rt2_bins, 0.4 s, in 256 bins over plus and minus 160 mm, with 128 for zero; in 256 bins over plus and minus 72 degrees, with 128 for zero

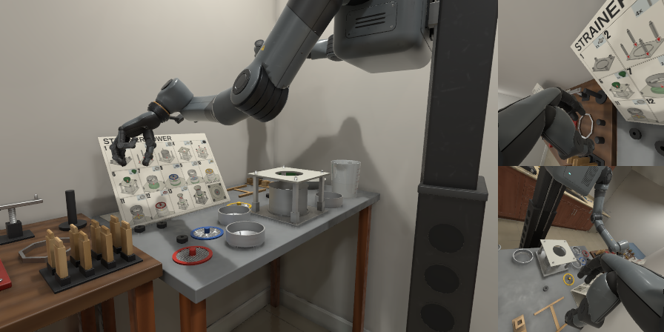R 600 -301 404, 0 0 -100, -47 88 0, 63, tips 17 7 124, 27 86 125, 6 86 125, -13 40 67. L 593 344 207, -21 30 -93, -78 -63 -3, 46, tips 17 -16 124, 26 -78 125, 6 -78 125, -13 -40 67. Base. Camera -131 775 312, 60 -79 -15, -80 -60 0

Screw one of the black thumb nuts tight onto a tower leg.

0 128 128 128 128 128 128 88 128 128 128 128 128 128 128 128 128 128 128 128 130 132 70 113 117 152 134 128 128 128 128 128 128 128 128 128 128 128 128 128 128 128
